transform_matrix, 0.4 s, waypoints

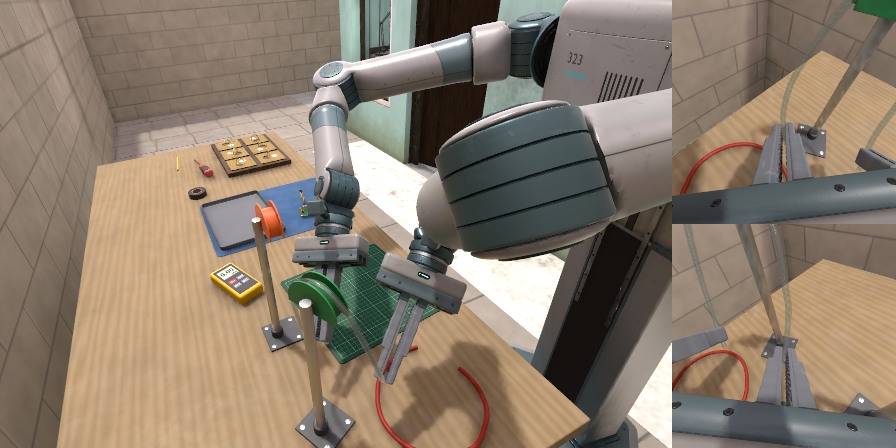R 627 74 112, 32 72 -62, 77 -58 -27, 6. L 553 177 116, 58 53 -62, 79 -56 26, 6. Camera 689 511 606, -18 -82 -54, -97 25 -5
right matrix: 0.552 0.771 0.318 0.627 0.393 -0.577 0.716 0.074 0.735 -0.270 -0.622 0.112; gripper: 0.006
left matrix: 0.205 0.788 0.580 0.553 0.637 -0.558 0.532 0.177 0.743 0.261 -0.617 0.116; gripper: 0.006

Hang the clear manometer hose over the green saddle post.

right matrix: 0.545 0.770 0.330 0.642 0.378 -0.578 0.723 0.085 0.748 -0.269 -0.606 0.109; gripper: 0.000
left matrix: 0.188 0.793 0.580 0.571 0.638 -0.547 0.542 0.181 0.747 0.268 -0.609 0.111; gripper: 0.000
